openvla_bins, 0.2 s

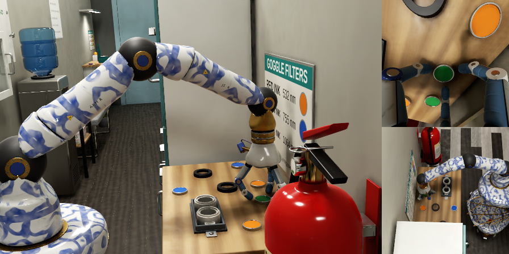R 192 181 1106, 6 97 22, 100 -6 1, 57, tips 0 -36 139, 31 18 139, -32 18 139. Camera 461, -5 -97 -24

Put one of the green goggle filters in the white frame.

128 133 129 128 128 128 103 128 128 128 128 128 128 128 128 128
